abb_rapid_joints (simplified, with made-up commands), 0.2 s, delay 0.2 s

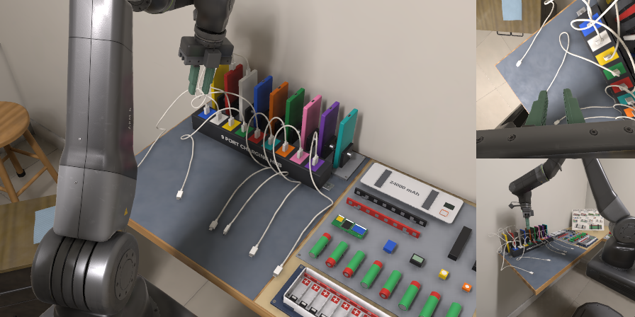R joints -25 42 67 13 79 -40, 555 217 217, -21 14 -97, 86 -45 -25, 23. Torso joints 528. Base. Camera -119 -424 836, 58 46 -67, 60 -80 -2
MoveAbsJ [-25.3,41.8,67.3,12.5,78.9,-39.9], v10, fine, tool0;
g_MoveTo 23.4;
Set_torso [528.2];
Set_base [0.0,0.0,0.0];

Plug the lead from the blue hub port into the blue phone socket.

MoveAbsJ [-37.3,52.0,62.5,11.6,96.3,-4.2], v400, fine, tool0;
Set_base [0.0,-0.1,0.0];
